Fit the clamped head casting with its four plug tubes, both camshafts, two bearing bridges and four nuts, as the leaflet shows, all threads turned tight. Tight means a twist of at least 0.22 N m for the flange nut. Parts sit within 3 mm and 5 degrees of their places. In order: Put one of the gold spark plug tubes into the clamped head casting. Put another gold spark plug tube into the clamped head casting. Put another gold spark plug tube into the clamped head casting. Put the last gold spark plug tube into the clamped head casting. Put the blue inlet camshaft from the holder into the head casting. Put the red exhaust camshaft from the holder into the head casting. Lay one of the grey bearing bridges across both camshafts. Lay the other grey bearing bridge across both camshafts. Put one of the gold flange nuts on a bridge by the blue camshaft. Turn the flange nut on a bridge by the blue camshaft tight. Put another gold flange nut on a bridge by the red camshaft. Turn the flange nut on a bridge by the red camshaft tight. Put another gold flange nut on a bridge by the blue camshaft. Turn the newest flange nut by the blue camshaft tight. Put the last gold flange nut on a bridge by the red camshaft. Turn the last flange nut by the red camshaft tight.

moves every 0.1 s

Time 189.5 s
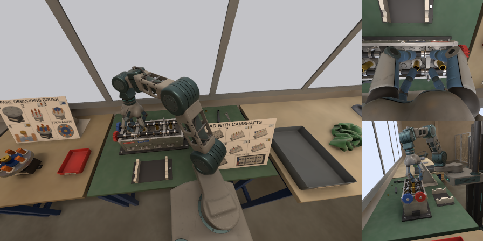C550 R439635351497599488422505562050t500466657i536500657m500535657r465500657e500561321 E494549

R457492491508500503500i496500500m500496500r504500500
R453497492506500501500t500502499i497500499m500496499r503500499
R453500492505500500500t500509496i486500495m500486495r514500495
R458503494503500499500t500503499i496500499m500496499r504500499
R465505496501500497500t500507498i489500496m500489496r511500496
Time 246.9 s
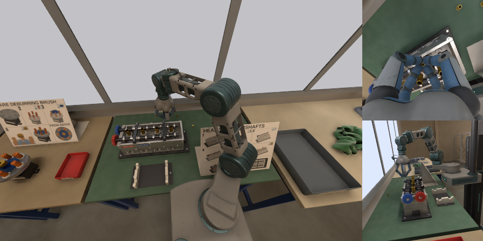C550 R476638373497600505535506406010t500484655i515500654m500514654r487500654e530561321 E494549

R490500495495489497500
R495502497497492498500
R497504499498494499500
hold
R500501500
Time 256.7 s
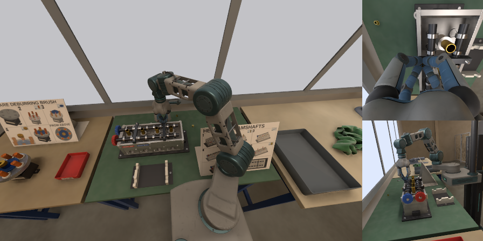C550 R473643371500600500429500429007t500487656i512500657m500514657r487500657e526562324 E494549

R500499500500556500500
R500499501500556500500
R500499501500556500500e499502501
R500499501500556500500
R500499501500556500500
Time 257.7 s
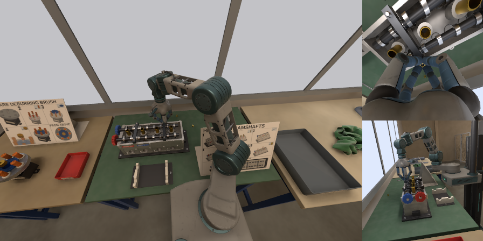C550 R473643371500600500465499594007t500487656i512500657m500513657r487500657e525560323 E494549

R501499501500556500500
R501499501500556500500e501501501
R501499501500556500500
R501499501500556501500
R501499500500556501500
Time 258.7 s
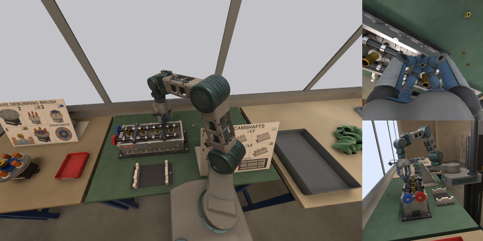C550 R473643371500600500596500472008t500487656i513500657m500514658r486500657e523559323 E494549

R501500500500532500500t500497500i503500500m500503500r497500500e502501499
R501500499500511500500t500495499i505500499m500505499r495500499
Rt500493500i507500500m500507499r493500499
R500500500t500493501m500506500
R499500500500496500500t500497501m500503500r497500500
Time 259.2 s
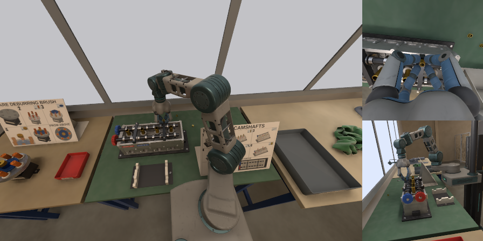C550 R473643371500600500584500446023t500479657i520500657m500521657r479500657e524559323 E494549

R500500501500477500500
R500499500500456500500
R500499500500446500500
R500500500500444500500
R500501500500444500500
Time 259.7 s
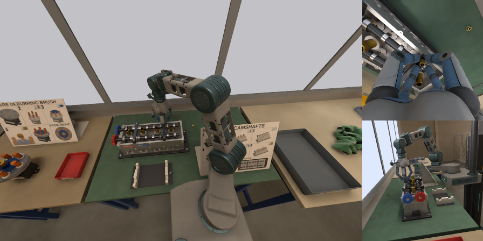C550 R473643371500600500598500519024t500478657i521500657m500522657r478500657e524559323 E494549

R500500500500444500500
R500499500500444500500
R500500500500444500500
R500500500500444500500e503504501
R500500500500444500500
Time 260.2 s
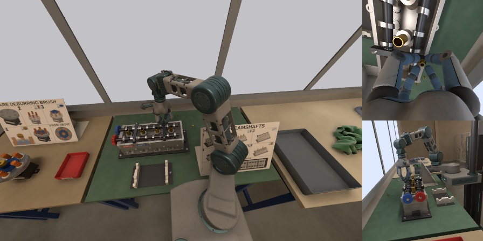C550 R473643371500600500532500595024t500478657i521500657m500522657r478500657e525560323 E494549

R501500500500445500500
R500500500500445500500
R499500500500444500500
R500500500500444500500
R500500500500444500500
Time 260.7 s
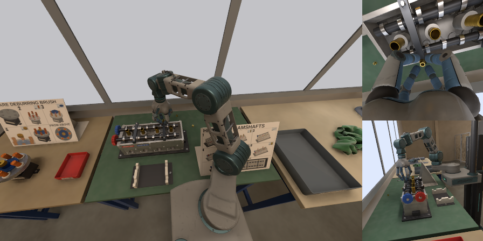C550 R473643371499600500434499575024t500478657i521500657m500522657r478500657e525561324 E494549

R500500500500444499500
R500500500500445499500
R500500500500445500500e503505501
R500500500500444500500
R501500500500444500500
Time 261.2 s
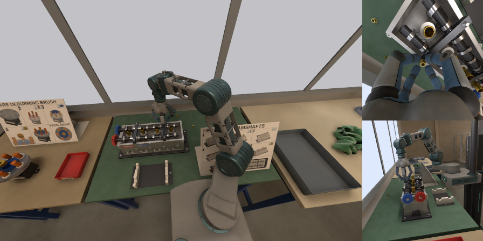C550 R473643371500600500402500480024t500478657i521500657m500522657r478500657e526563324 E494549

R499500500500444500500
R500500500500444500500
R501499499501445500500
R500500499501445500500
R500500500500444500500
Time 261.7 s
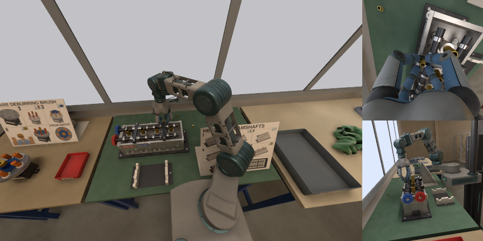C550 R473643371500600500469500405024t500478657i521500657m500522657r478500657e526563324 E494549

R500500501500444500500t500504500i496500500m500496500r504500500
R500500500500444500500
R500499499500448500500t500505500i496500500m500496500r504500500e502505500
R500499500500468500500t500505500i495500500m500495500r504500500
R501500500500489500500t500505500r504500500
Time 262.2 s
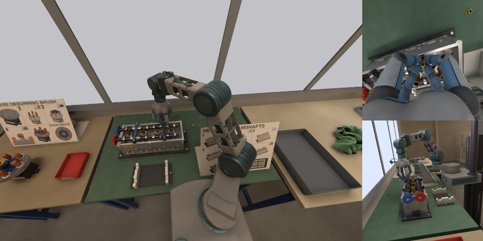C550 R473643371500600500556500417015t500484657i517500657m500517657r482500657e526564324 E494549

Rt500505500i495500500m500495500r504500500
Rt500499500i495500500m500499500r502500500
R500501500500504500500t500506496i490500495m500490495r509500495
R500501500500523500500t500517489i475500483m500474483r525500484
R500501500500544500500t500527482i463500470m500462470r537500471
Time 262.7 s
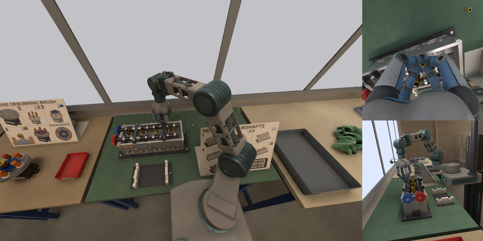C550 R473643371500600500545500411008t500487656i513500657m500514657r485500657e526564324 E494549

R500500500500554500500t500526482i462500468m500461469r538500469
R500499500500556500500i463500469r538500470
R500499500500556500500t500525483
R500499500500556500500
R499499500500556500500
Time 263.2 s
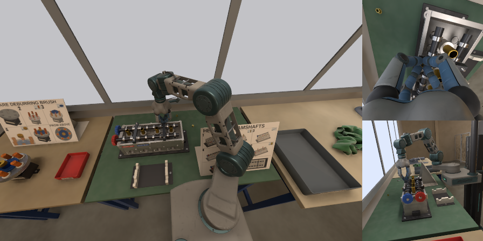C550 R473643371500600500446500416006t500488656i512500656m500513657r486500656e526563324 E494549

R499499500500556500500
R499499501500556500500e500501500
R500499501500556500500
R500499501500556500500
R500499501500556500500
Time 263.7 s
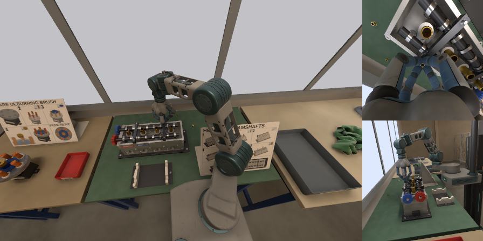C550 R473643371500600500400500495006t500488656i512500656m500513657r486500656e526562324 E494549

R500499501500556500500
R500499501500556500500
R500499501500556500500e500501501
R500499501500556500500
R500499501500556500500
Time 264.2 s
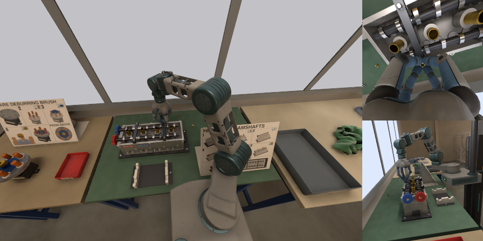C550 R473643371500600500455500589006t500488656i512500656m500513656r486500656e525561324 E494549

R500499501500556500500
R501499501500556500500
R501499501500556500500
R501499501500556500500t500524484
R501499500501556500500
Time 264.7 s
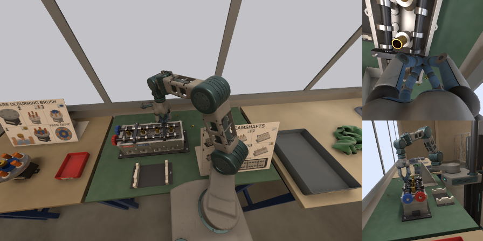C550 R473643371500600500556500583006t500488656i512500656m500513656r486500656e524560324 E494549

R501499500501556500500e502501499
R501499500500556500500
R501499500500556501500
R501499500500556500500t500519489i470500478m500470478r530500479
R501499500500555500500t500506497i489500494m500489494r511500494
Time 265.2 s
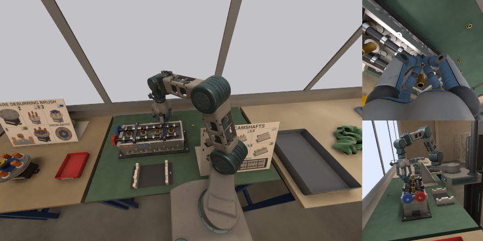C550 R473644371500600500600500503006t500488656i512500656m500513656r486500656e524559323 E494549

R500499500500552500500t500499500i501500500m500501500r499500500
R500499500500533500500t500497500i503500500m500503500r497500500
Rt500495500i504500500m500504500r496500500
hold
Rt500498500
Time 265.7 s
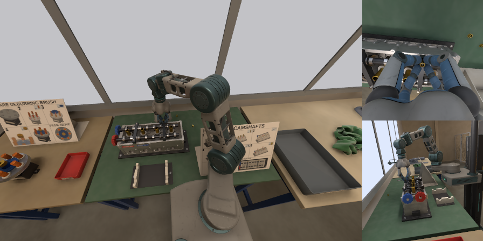C550 R473643371500600500584500446015t500483656i516500657m500517657r482500657e523559323 E494549

R500500500500496500500t500498500i504500500m500503500r498500500
R500500500500477500500
R500500499500456500500t500497501r498500501
R501500499500446500500i502500501m500502501
R501500500500444500500
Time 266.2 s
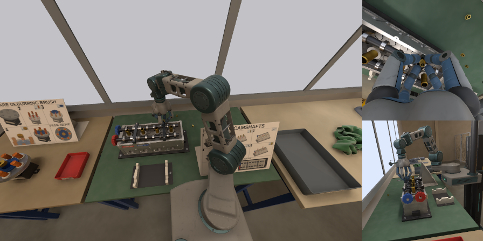C550 R473643371500600500600500498022t500479657i520500657m500520657r479500657e524559323 E494549

R500500500500444500500r499500500
R499500500500444500500
R500500500500444500500e503505502
R501500500500444500500
R501500500500444500500
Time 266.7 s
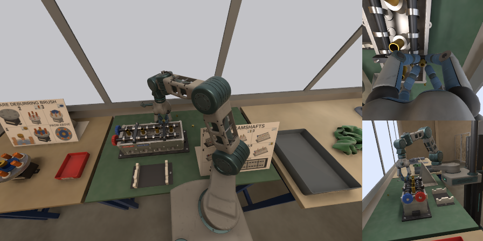C550 R473644371500600500551500586023t500479657i521500658m500522658r479500657e525561323 E494549

R499500500500444500500
R499500500500444500500
R500500500500445500500
R500500500500445500500
R500500500500444499500
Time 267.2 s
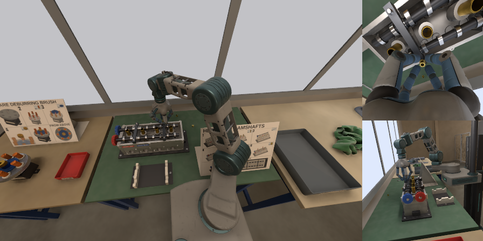C550 R473644371499600500451499587023t500479657i521500658m500522658r479500657e525561324 E494549

R501500500500444499500
R501500500500445500500e503505501
R500500500500444500500
R500500500500444500500
R499500500500444499500
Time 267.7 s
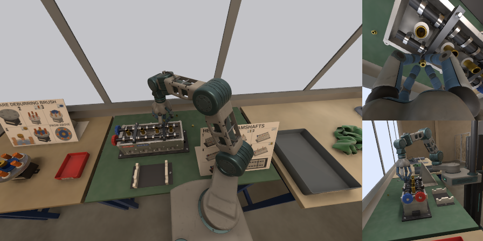C550 R473643371499600500400499500023t500479657i521500658m500522658r479500657e526562324 E494549

R500500500500445499500
R500500500500445500500
R500500500500444500500
R500500500500444500500
R500499500500444500500
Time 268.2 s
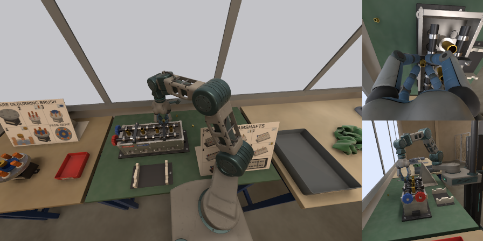C550 R473643371500600500450500413023t500479657i521500658m500522658r478500657e526563324 E494549

R500499500500444500500
R500500500501444500500t500504500i494500499m500494499r505500500e503504498
R500500500500445500500
R501500499500449500500t500504500i494500500m500495500
R500500500500467501500t500504500i495500500m500496500r505500500
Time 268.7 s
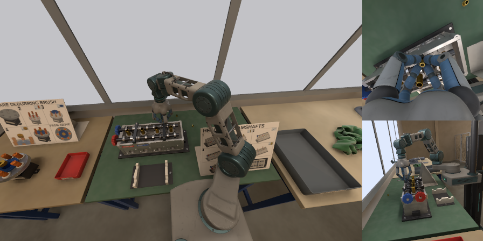C550 R473643371500600500548500412015t500483657i516500657m500517657r483500657e526564324 E494549

R500500500t500504500i496500500m500496500r505500500
Rt500504500i500500499m500495500r505500500
Rt500501499i498500499m500499499r502500499
R500500500500504500500t500510494i482500490m500483490r518500490
R500500500500523500500t500520487i467500478m500469478r532500478
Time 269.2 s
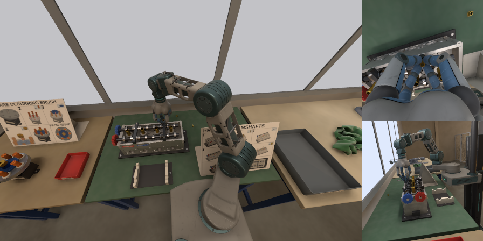C550 R473643371500600500555500417010t500485657i514500657m500514657r485500658e527564324 E494549

R500500500500544500500t500527482i459500468m500460468r540500467
R500500500500554500500i461500469
R500499500500556500500t500525483m500462469r539500468
R500499500500556500500
R500499500500556500500e500501500
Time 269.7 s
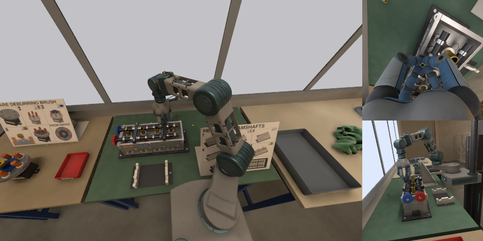C550 R473644371500600500475500403007t500487656i512500657m500513657r487500657e526562324 E494549

R500499500500556500500
R500499500500556500500
R500499501500556500500
R500499501500556500500
R500499501500556500500
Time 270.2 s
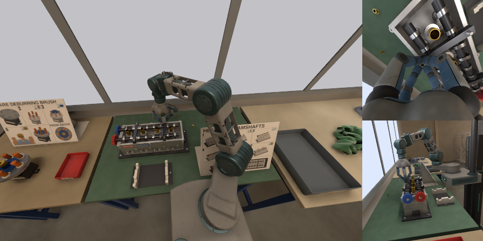C550 R473644371500600501401500485007t500487656i512500657m500513657r487500657e526562324 E494549

R500499501500556500500
R500499501500556500500
R500499501500556501500e501501501
R501499501500556501500
R501499500500556500500
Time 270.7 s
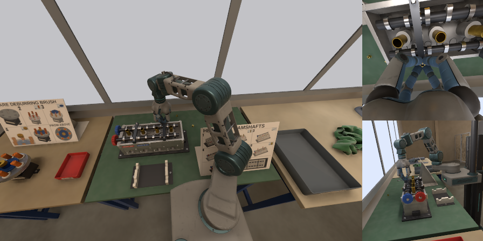C550 R473644371500600501438499578007t500487656i513500657m500513657r487500657e525561324 E494549

R501499501500556500500
R501499500500555500500
R501499500500556501500
R501499500500556501500
R501499500500556500500
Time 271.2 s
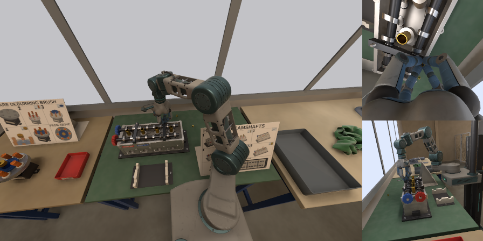C550 R473644371500600501537500593007t500487656i512500657m500513657r487500657e525560323 E494549

R501499500500556500500e500501501
R500499500500556500500
R498500498500556501500i463500470m500468474
R497500497500556500500t500530481i465500472m500472478r537500470
R496500498500555500500t500523487i472500480m500478484r529500479
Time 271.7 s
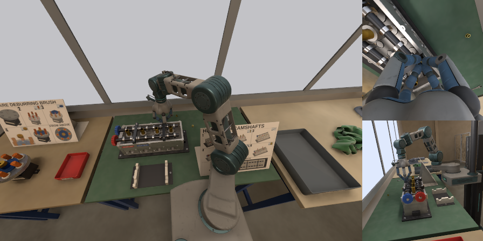C550 R474644371500600500599500513006t500482657i511500656m500507654r488500656e524560324 E494549

R496500499500555500500t500508496i490500494m500492495r511500494
R496500500501551500500t500499500i501500500m500501500r499500500
R496500501501532500500t500497500i503500500m500503500r497500500
Rt500495500i504500500m500504500r496500500
R497501501500502500500t500496500r498500499
